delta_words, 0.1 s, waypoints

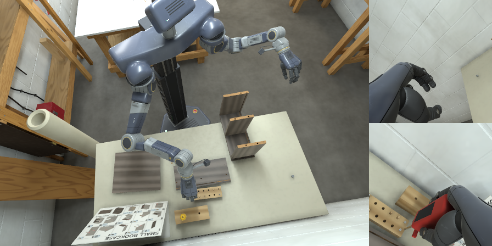R -41 1036 78, -1 100 -2, 16 -2 -99, 35, tips 15 23 124, 20 73 125, 4 74 126, -12 62 120, -27 68 109. L 479 868 609, 29 86 -42, -25 49 83, 35, tips 15 -22 124, 24 -71 125, 7 -72 125, -10 -40 66, -21 -39 60. Base. Camera 2031, -7 91 40, 100 8 0

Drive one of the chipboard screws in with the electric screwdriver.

R down 20 tipaway 0 close 15t507549474i500468489m500481493r501500500l500500500 L right 0 tipaway 0 open 1t500500500i500499500m500500500r500500500l500500500 B500500500
